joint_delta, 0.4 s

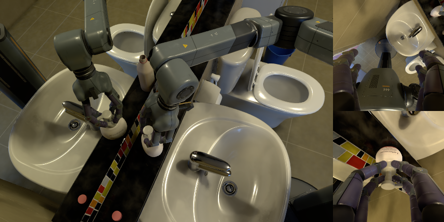R joints 5 70 4 100 -113 83 99, 604 -476 131, 33 -3 -94, 2 100 -3, 9, tips 22 -12 176, 22 16 177, -22 18 176, -22 -18 177. L joints 161 22 -102 105 156 -93 166, 363 -49 524, 0 0 -100, 0 -100 0, 151, tips 22 88 176, 22 -88 176, -22 -88 176, -22 88 176. Torso joints 812. Camera 647 -156 856, -14 -46 -88, -93 37 -4

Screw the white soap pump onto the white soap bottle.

R556472443493440541662491t498502500i500495498m500494499r500510498 L496492499491498499498500 T499
